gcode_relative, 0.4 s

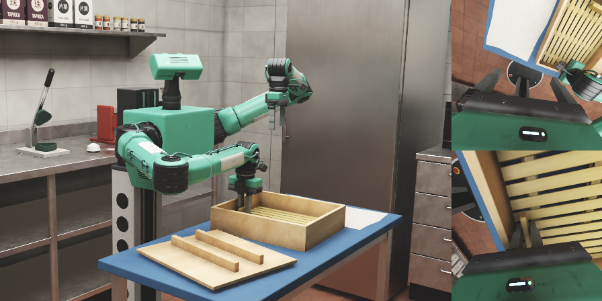R 446 -84 38, 0 0 -100, 100 -1 0, 17. L 446 133 320, 1 0 -100, 17 -99 0, 110. Base. Camera 1431 -1716 578, -54 82 -17, 83 55 2

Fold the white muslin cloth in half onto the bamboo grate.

T1 G91 G1 X1.5 Y-0.2 Z18.4
T2 G91 G1 X12.9 Y14.9 Z-15.5 A0.0 B0.1 C5.1 S106.7
